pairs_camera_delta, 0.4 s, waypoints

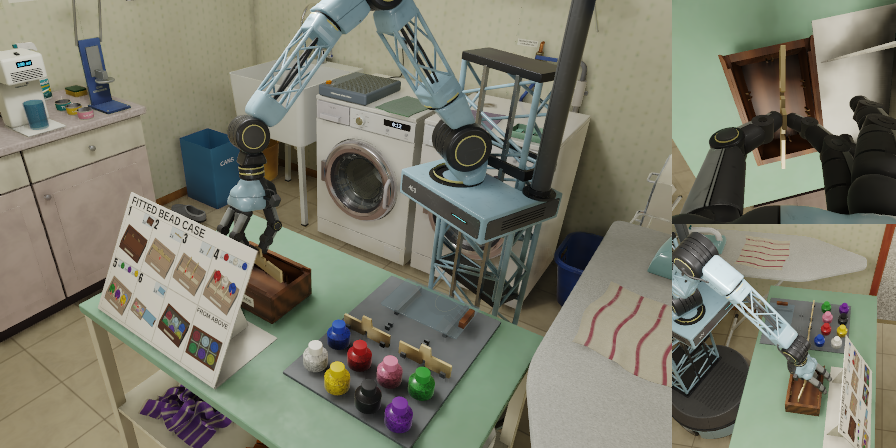R -193 55 1302, 3 94 34, -78 23 -58, 1, tips 0 -13 176, 30 94 177, 0 11 178, -30 95 176. Camera 1670, 1 -86 -51

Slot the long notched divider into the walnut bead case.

position x=+0 y=+21 z=+13 rotation rx=-0.2 ry=-3.6 rz=-1.4 grip=-1 thumb thumb_x=+0 thumb_y=+5 thumb_z=-2 index index_x=+0 index_y=+5 index_z=-2 middle middle_x=+0 middle_y=-7 middle_z=-3 ring ring_x=+0 ring_y=+5 ring_z=-2
